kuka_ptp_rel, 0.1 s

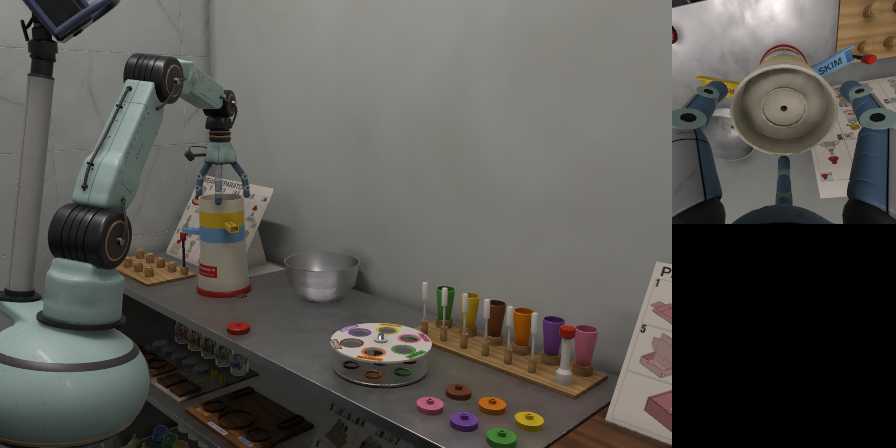R joints -32 21 77 -6 74 -17, 452 275 273, 0 0 -100, 64 77 0, 135, tips 0 -76 147, 66 38 147, -65 38 147. Torso joints 214. Base. Camera -550 -1231 567, 68 71 -20, 72 -69 1

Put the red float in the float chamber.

PTP_REL {A1 0.15, A2 -1.24, A3 -0.95, A4 0.07, A5 2.07, A6 0.61}
GRIP(113.4)
SET_index({index_x -1.1, index_y -0.6, index_z 1.0})
